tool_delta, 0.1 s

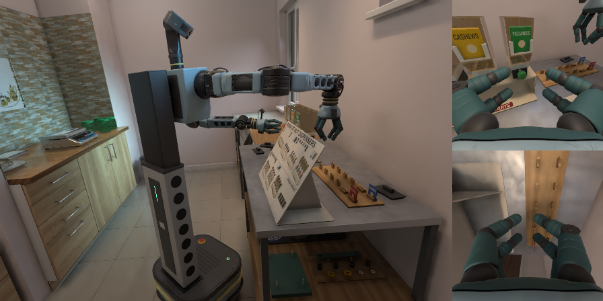R 409 287 983, -4 100 0, 100 4 1, 18, tips 19 -17 131, 19 17 131, -19 17 131, -19 -17 131. L 274 297 1267, 93 14 -34, -34 0 -94, 48, tips 19 32 115, 19 -32 115, -19 -32 115, -19 32 115. Base. Camera 494, -3 30 95, 100 9 0

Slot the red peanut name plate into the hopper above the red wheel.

R437507535501500500500t500500500i500500500m500500500r500500500 L500500500500500500499t500501501i500500499m500500500r500500500 B500500500
